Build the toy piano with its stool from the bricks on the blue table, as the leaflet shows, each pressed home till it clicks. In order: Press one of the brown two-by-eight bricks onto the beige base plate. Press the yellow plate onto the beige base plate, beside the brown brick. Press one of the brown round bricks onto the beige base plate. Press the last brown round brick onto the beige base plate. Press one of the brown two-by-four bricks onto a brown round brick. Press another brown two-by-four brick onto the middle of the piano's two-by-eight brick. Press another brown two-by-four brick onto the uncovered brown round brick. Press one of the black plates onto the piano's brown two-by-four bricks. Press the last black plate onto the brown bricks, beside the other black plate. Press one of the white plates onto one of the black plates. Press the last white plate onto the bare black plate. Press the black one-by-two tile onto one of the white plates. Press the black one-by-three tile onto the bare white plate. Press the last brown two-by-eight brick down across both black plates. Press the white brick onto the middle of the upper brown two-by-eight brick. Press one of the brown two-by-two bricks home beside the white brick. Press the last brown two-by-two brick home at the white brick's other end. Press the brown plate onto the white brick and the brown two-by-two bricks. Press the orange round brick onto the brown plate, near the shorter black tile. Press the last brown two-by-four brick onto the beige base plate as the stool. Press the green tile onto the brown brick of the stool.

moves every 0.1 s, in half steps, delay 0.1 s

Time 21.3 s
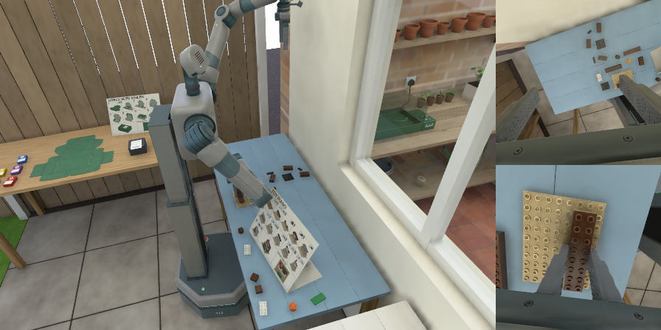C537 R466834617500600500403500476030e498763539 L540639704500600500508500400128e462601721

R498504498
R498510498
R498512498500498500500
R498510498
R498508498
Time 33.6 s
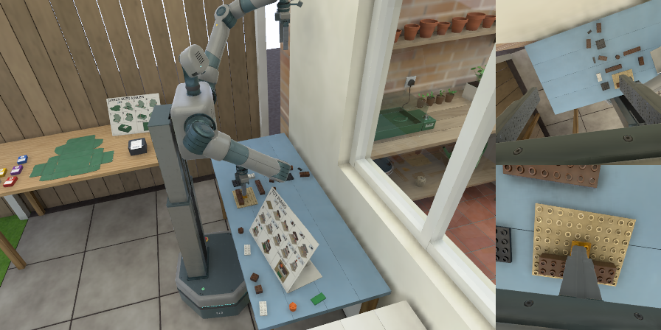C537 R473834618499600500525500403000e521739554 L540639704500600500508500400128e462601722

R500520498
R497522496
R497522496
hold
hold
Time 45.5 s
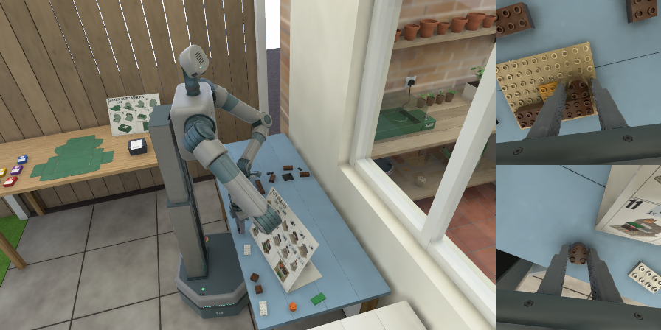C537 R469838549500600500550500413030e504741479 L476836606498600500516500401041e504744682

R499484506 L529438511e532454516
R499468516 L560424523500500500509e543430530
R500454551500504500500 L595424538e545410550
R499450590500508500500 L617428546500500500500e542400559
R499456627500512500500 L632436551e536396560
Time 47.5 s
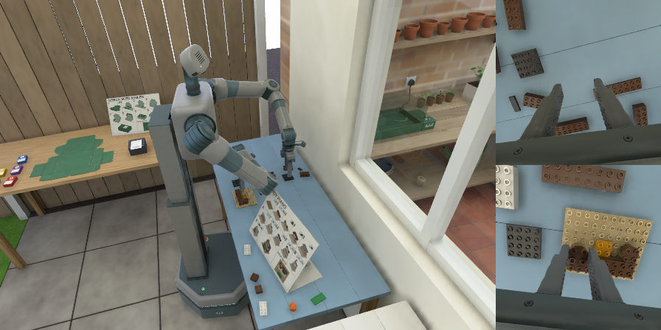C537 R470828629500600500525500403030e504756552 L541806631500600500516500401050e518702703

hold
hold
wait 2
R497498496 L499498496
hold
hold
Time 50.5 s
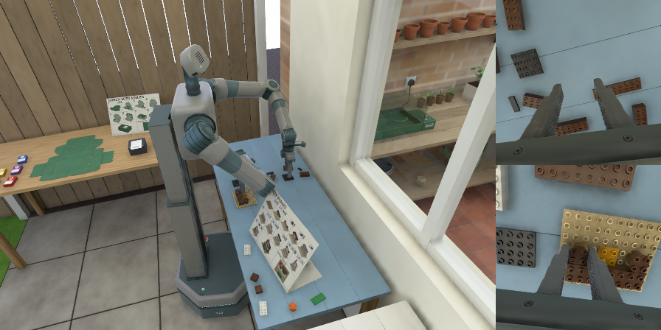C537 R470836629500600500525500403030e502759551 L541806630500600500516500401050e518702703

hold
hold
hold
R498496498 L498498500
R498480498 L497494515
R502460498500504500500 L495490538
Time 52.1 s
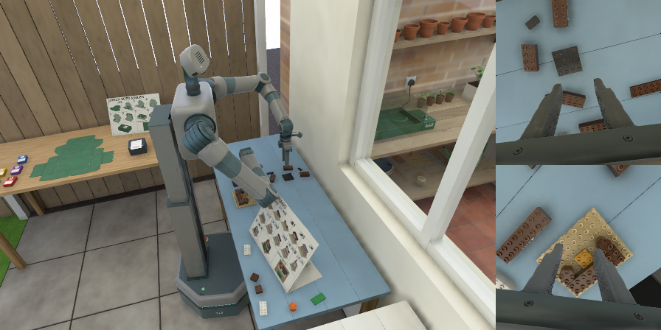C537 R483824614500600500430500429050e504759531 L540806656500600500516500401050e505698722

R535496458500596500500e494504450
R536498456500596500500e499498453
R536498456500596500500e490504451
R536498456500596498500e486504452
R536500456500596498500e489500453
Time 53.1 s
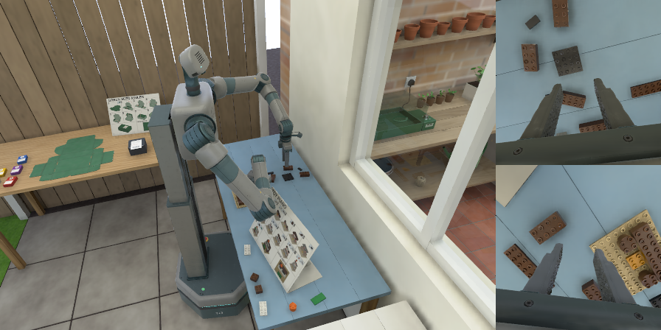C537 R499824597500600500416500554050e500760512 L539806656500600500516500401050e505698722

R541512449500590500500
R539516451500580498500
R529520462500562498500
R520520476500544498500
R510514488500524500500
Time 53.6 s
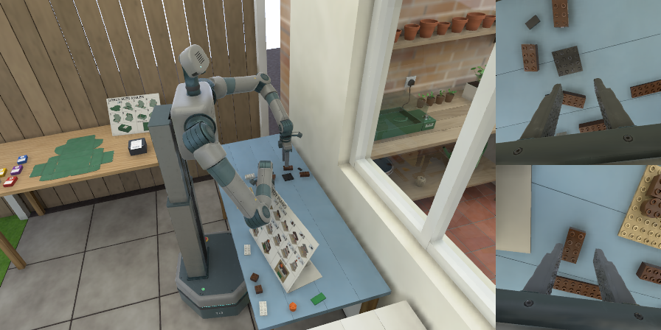C537 R508827587500600500467500594050e492763503 L539806656500600500516500401050e505698722

hold
hold
R498498500500500498500
hold
hold
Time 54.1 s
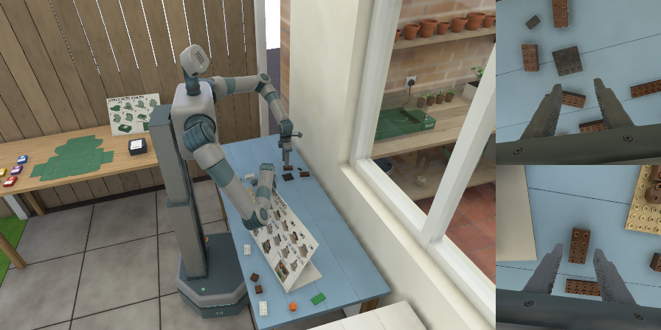C537 R509829586499600500474500597050e491763503 L539806656500600500516500401050e505698722

hold
R498520498
R498538500
R496550501500502500500
R498544500
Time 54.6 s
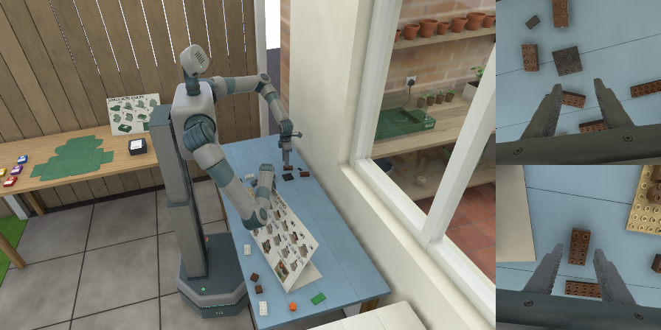C537 R509832586500600500474500597050e490764503 L539806656500600500516500401050e505698722

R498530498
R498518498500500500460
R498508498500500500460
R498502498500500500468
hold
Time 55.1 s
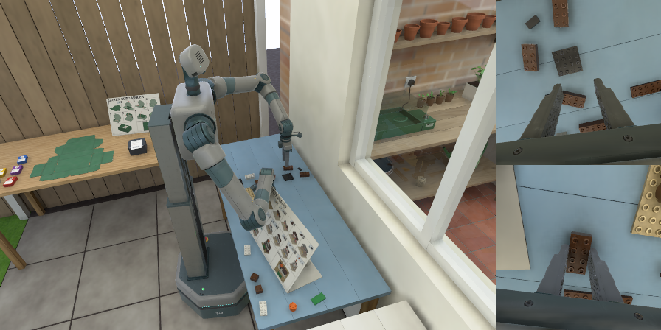C537 R508838586500600500475500597030e489765504 L539806656500600500516500401050e505698722

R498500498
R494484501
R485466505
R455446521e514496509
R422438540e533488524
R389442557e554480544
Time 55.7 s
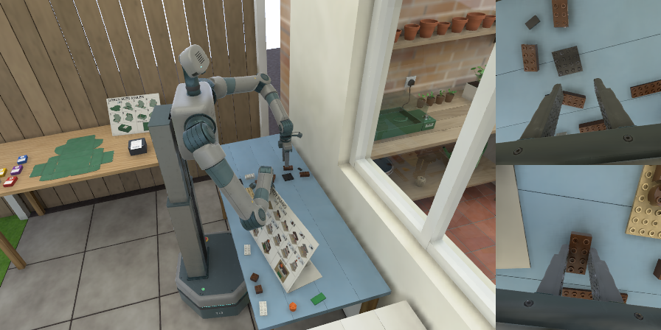C537 R506834587500600500475500597031e489765504 L539806656500600500516500401050e505698722

R374452562e566474566
R371468560e561478580
R380480554e545486583
R401500544e525494575
R423514536500502502500e505504556
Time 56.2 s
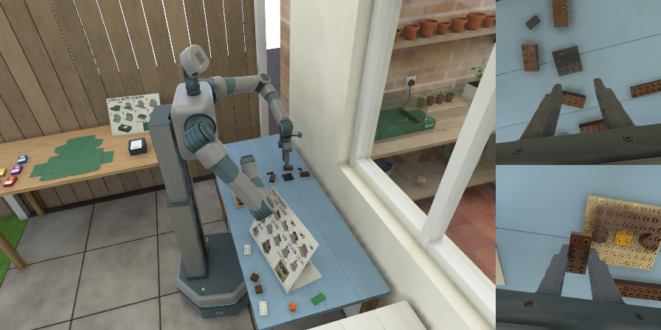C537 R482825600501600500475500597030e500761517 L539807656500600500516500401050e505698722

R453526520
R475526509
R492520500
hold
hold
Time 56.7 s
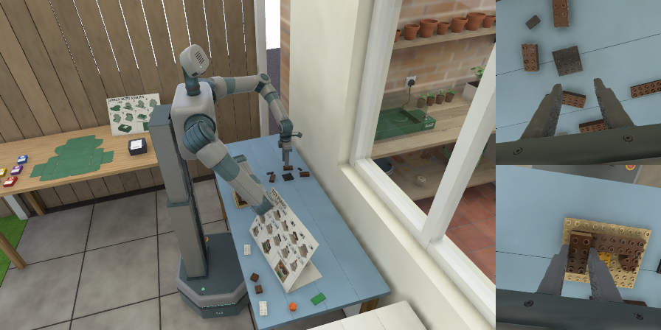C537 R472829605500600500476500597030e499763525 L539806656500600500516500401050e506698722

hold
hold
R498500500
R498502500500498500500
R498504500
R498506498
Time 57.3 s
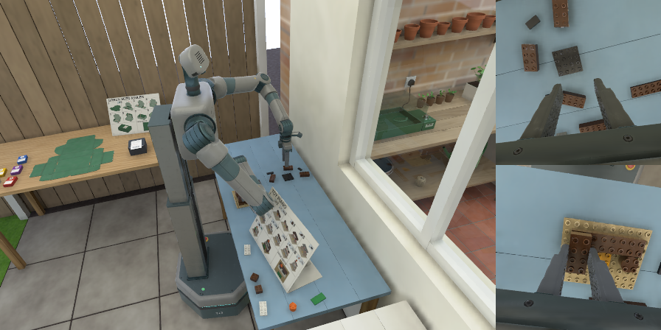C537 R472830605500600500475500597030e499763525 L539806656500600500516500401050e505698722

R498506498
R498508498
R500508498
R500510498
R500508498
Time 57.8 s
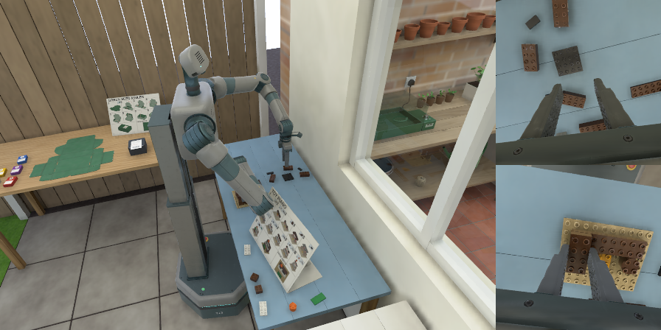C537 R472830605500600499475500597030e499763525 L539806656500600500516500401050e505698722

R500504498
hold
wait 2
R499498496
R499494496
hold
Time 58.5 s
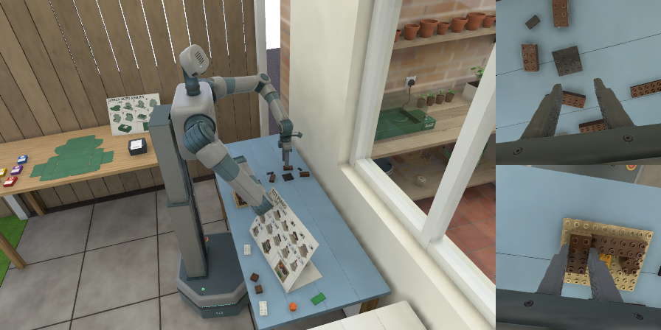C537 R472830605500600500475500597030e499763525 L539807656500600500516500401050e506698722

R500496498
R498502498
R498506498
R498510498
R498508498
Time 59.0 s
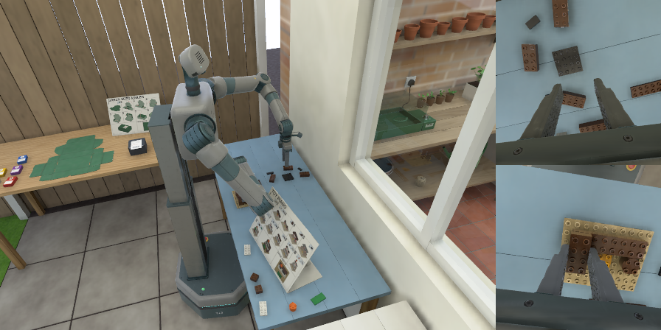C537 R472831605500600500475500597030e499763525 L539806656500600500516500401050e506698722

R498504498
R498502498500500500500
hold
hold
R498500498500500500511
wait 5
R500500498
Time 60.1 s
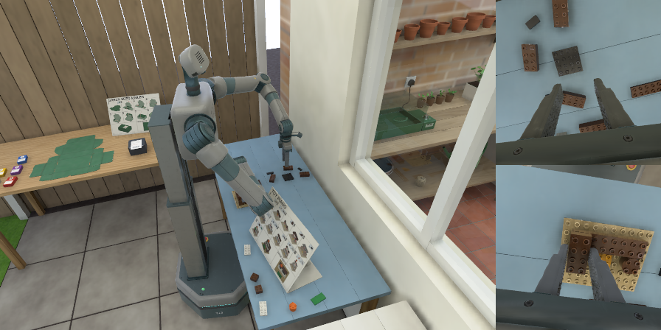C537 R472831605500600500475500597041e498763525 L539806656500600500516500401050e505698722

hold
R500496498
R500482498
R498468498
R498468498
hold
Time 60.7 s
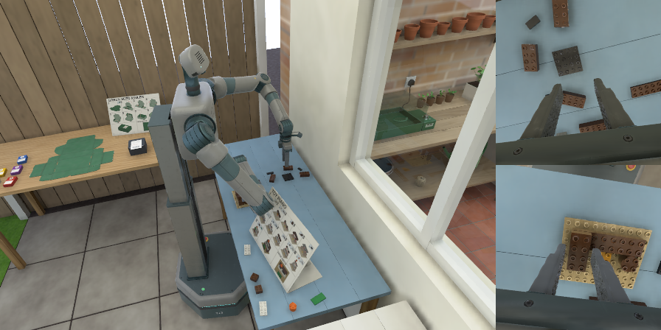C537 R472827605500600500475500597041e499763525 L539806656500600500516500401050e505698722

hold
hold
R500498498500500500460
hold
hold
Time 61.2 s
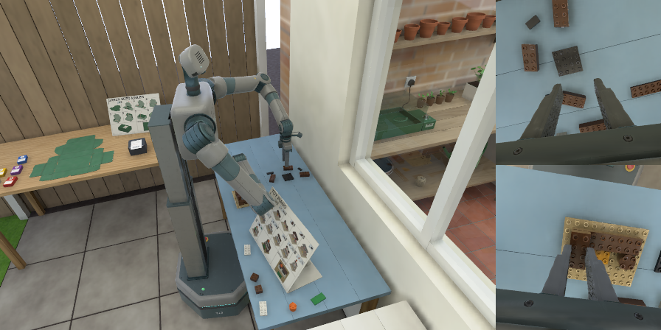C537 R472826605500600500475500597000e500763525 L539806656500600500516500401050e506698722

hold
R498502498
R498508498
R498518498
R500524498
R499528496
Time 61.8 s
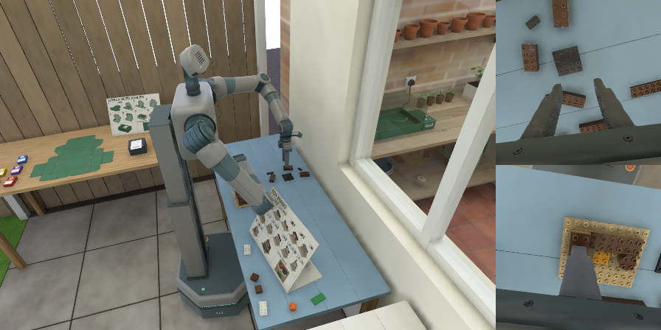C537 R472827605500600500475500597000e499763525 L539806656500600500516500401050e506698722

R499530496
hold
hold
hold
hold
hold
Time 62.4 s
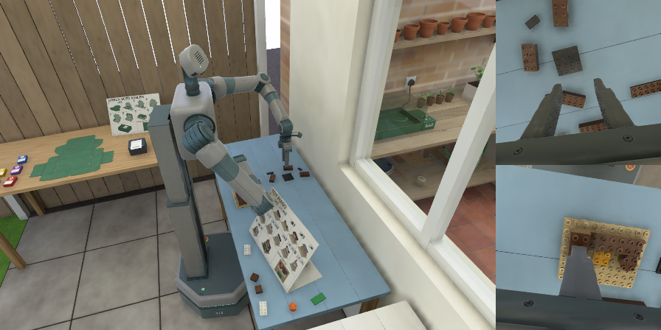C537 R472828605500600500475500597000e499763525 L539807656500600500516500401050e506698722

R500494488e509494494 L513504504502500498500
R503468473e534474487 L533514510501502494500
R507454433500502500500e549456450 L563530518502506487500
R516452393500504500540e545448406 L589542525502510481500
R516470354500506500540e523448359 L608556532504512477500
R519484339500506500540e504446334 L617562534503512473500
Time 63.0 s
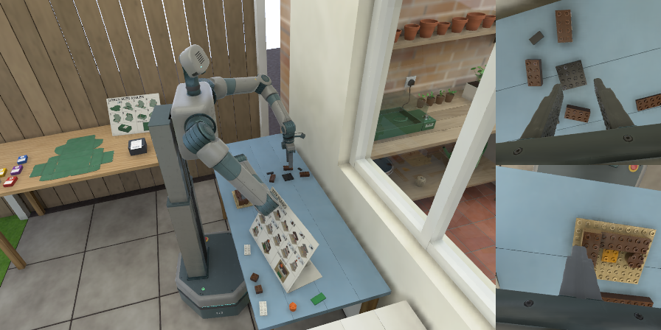C537 R474822593500600500476500597016e506756512 L551812659507600501512500401050e507701719

R520494333500506500540e488438325 L611566533503512473500
R522500335498506500540e478430325 L591564529501510475500
R522502335498506500512e465418325 L563556520502508481500
R520502335500506500500e454408330 L535544511
R520502335500506500500e443398336 L515526503
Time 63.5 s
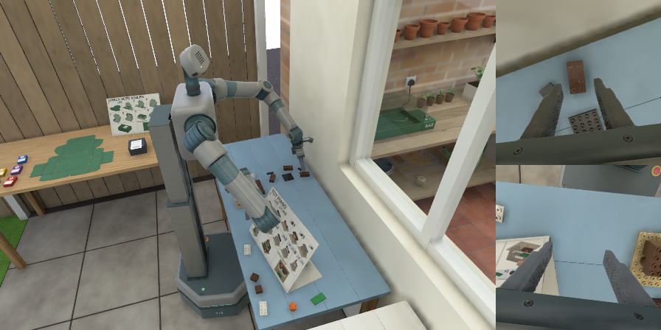C537 R479821558500600500481500598082e500741474 L571826665522598501505500400050e508709713

R522502335500508500500e435390346
R522502335500508500500e425384360
R522502335500508500500e420380373 L500498500500500498500
R521502337500508500500e415382390 L498498500
R523500336500508500500e412384405
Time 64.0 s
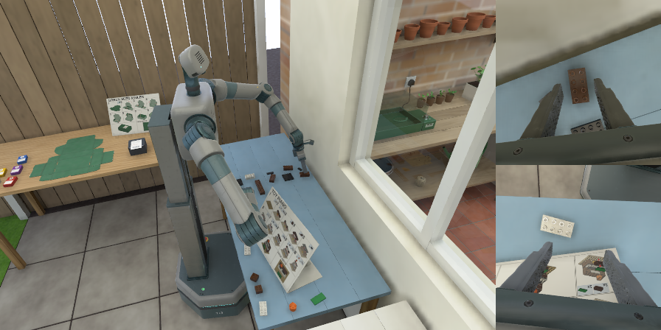C537 R484822523500600500486500599082e484716444 L572828665524597501504500400050e508710713

R521502337500508500500e411390420
R522502335500508500500e414398435
R523502336500508498500e419408449
R523500336498508498500
R523500336498506498500
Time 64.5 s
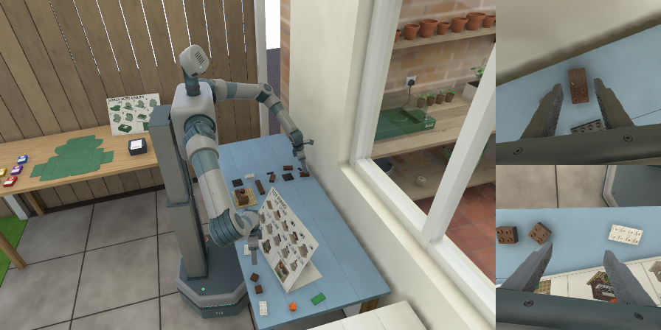C537 R489823488500600500492499600082e466695430 L572828665524597501504500400050e508710713

R523500336500506500500
R523504336500506500500
R523506338500506500500
R521512347498506498500
R518518364
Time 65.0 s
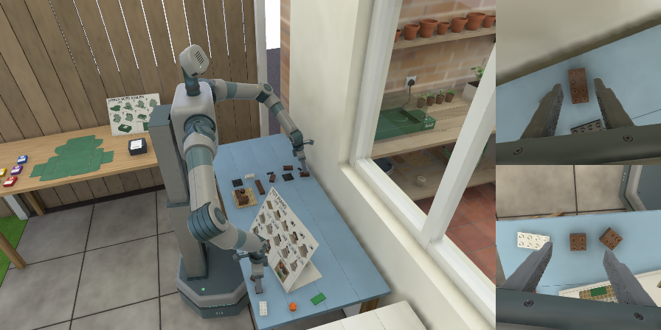C537 R493824457499600501496499600082e456686426 L572828665524597501504500400050e508710713

R513524400498504498500
R508526435
R504518469
hold
hold
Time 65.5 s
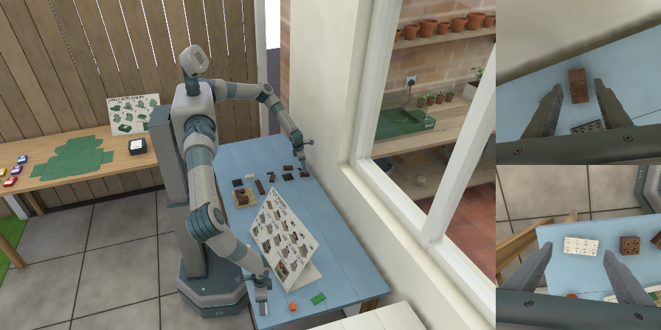C537 R496829436500600500499500600082e456686426 L572828665524597501504500400050e508710713

hold
hold
hold
R499498504 L498500502
R497498505 L499500504
hold
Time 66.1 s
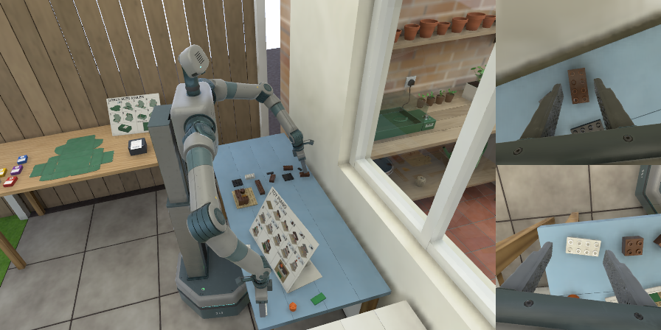C537 R496829436500600500499500600082e457686426 L572828665524597501504500400050e508710713

hold
R498498502
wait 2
L498508502500500512500
L496520503499500525500
L498532500499500537500
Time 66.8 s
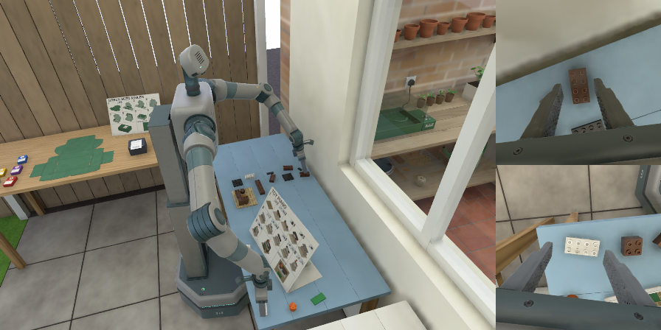C537 R496829436500600500499500600082e457687427 L572829666523597501505500400050e509710713

L498538498498500539500
L497538496498500529500e528532433
L496534499
L496522501
L496514503500500500460
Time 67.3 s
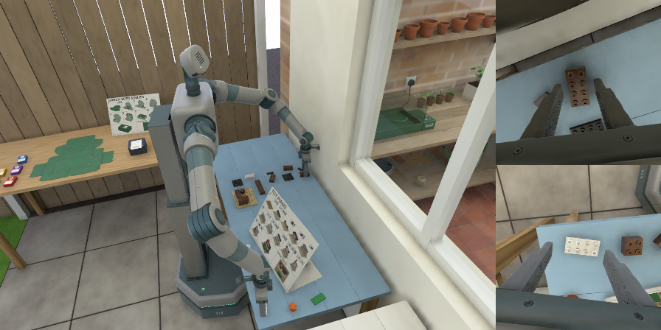C537 R496829436500600500499500600082e457687426 L572837666500600500504500400050e514716700

L498506502500500500460
L498502500500500500465
hold
L498500500
L492484500500504500500
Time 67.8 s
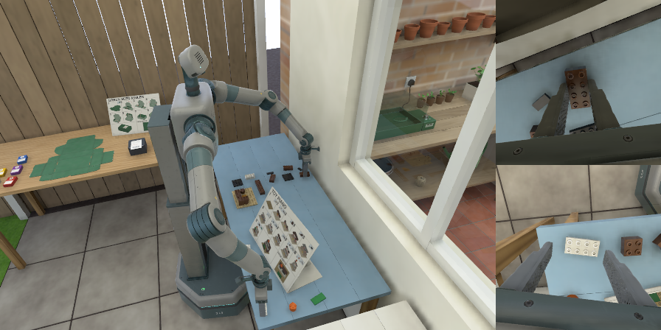C537 R496829436500600500499500600082e457687427 L572838666500600500504500400031e514717699

L478466494500508500500
L442450477500518500500
L402446456500528500500e490450551
L370454442500540500500e485456550
L354462433500548500500e489466537
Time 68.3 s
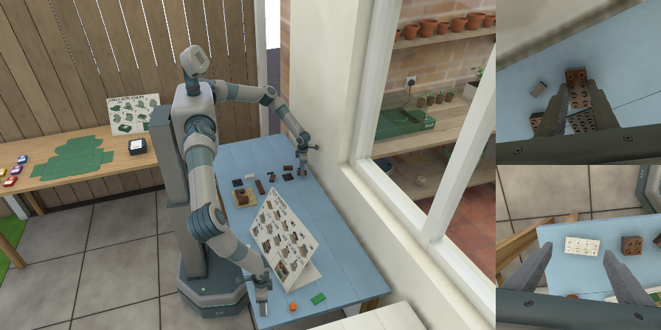C537 R496829436500600500499500600082e456687426 L564832662500600500496500400031e513711706

L348472430498554502500e491482524
L347476428498558502500e496490511
L346480431498560502500
L346480431500562502500
L346480431500564502500e512512477
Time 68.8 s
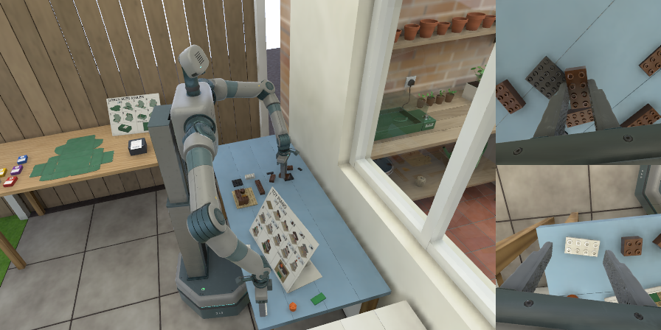C537 R496829436500600500499500600082e457687426 L533825647501600500458501409031e511706711

L345480429500564502500e514524467
L346480431500564502500e504548467
L346480431500562502500
L346482431498558502500
L350482430498556500500e495580436
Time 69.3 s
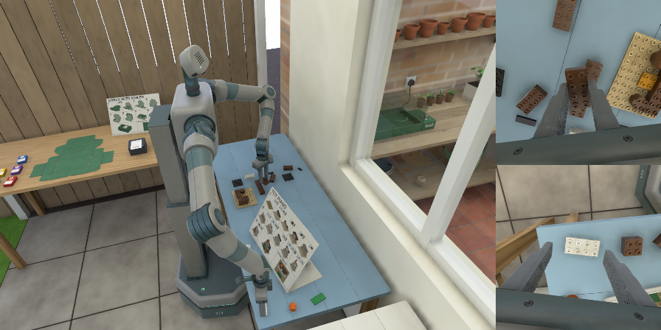C537 R496829436500600500499500600082e457687426 L501821632500600500422501438031e512713706

L357488435500550500500e490590429
L368494439500542500500e490588418
L390508450500532500500
L413518460500524500500e478572441
L447528478e470558473
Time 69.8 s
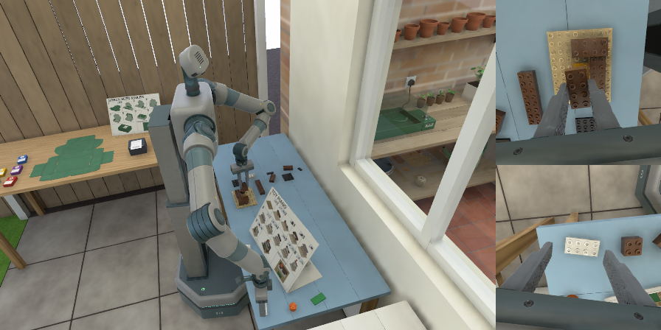C537 R496829436500600500499500600082e457687427 L472819618500600500405500469031e511731690

L471528489498508500500e467544498
L490522500e479522508
Le489510506
hold
hold
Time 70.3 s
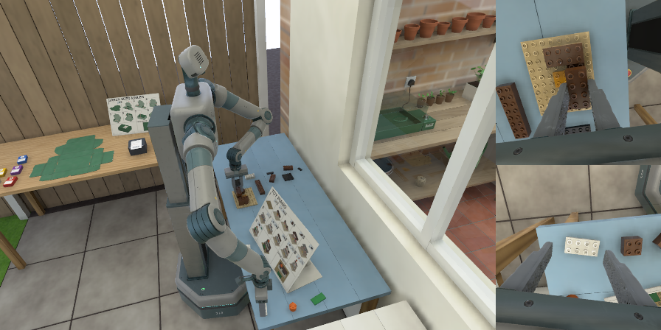C537 R496829436500600500499500600082e457687426 L465824616500600500403500476031e505739688

hold
L498498498
L500500498500498500500
L500504498
L500510500
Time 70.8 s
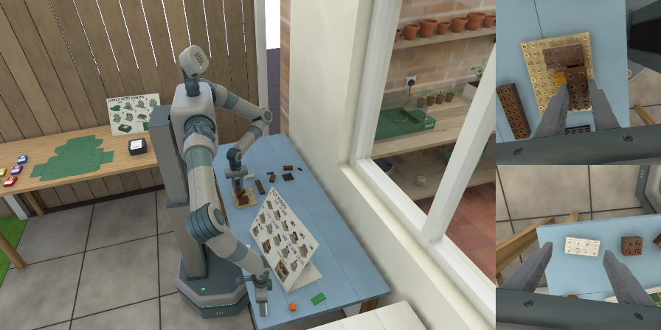C537 R496829436500600500499500600082e457687426 L465824615500600500403500475031e505740688

L498518500
L498524500
L498524500
L498520498
L498516498
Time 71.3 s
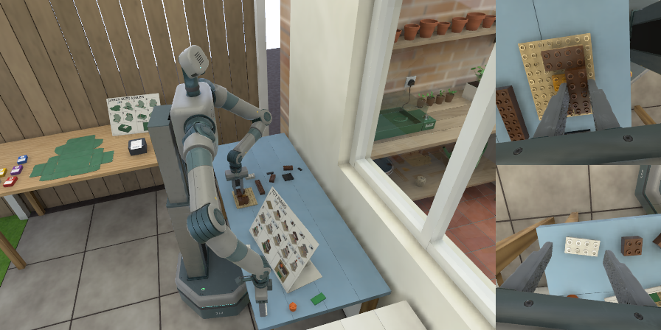C537 R496829436500600500499500600082e457687426 L465829615500600500403500475031e504742687

L498514500
L498514502
L498512502
L498506502
L498502502
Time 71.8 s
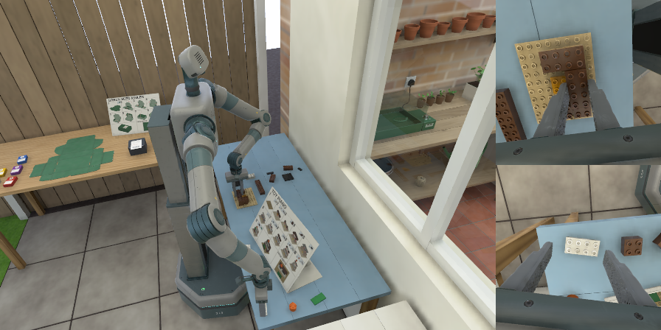C537 R496829436500600500499500600082e457687426 L465831615500600500403500475031e503742687

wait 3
L498502502500500500511
hold
hold
L498498500
L498488500
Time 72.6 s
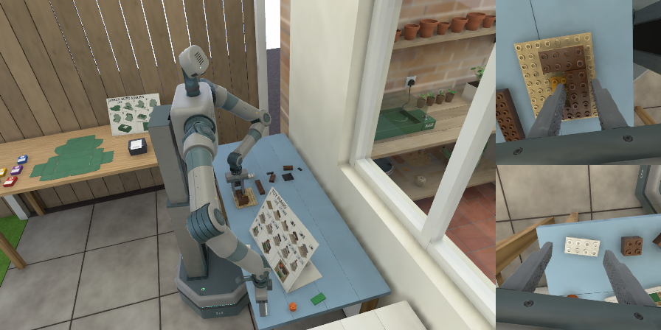C537 R496829436500600500499500600082e457687426 L465831615500600500403500475042e503743687

L498470500
L500464502
L500472502
L498488502
hold
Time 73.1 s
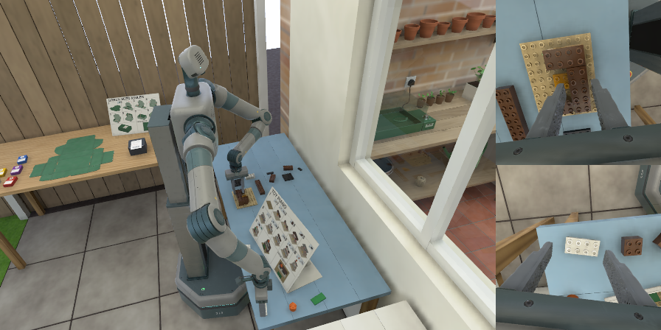C537 R496829436500600500499500600082e457687426 L465826615500600500403500475042e504741688

hold
L498498500500500500460
hold
hold
hold
